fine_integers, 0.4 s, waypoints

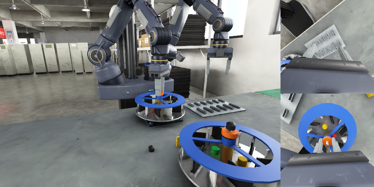R 390 24 118, 0 0 -100, 71 -70 0, 30. L 332 367 171, 0 0 -100, 62 78 0, 77. Base. Camera 975 -228 296, -92 26 -28, 28 96 -3
38994,2390,11764,-28976,-12078,40,3001,33232,36682,17148,-10352,-29653,52,7712,0,0,0

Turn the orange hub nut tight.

38998,2356,11974,-29085,-11843,57,4189,33235,36677,17146,-10351,-29649,36,7712,-4,-3,-1
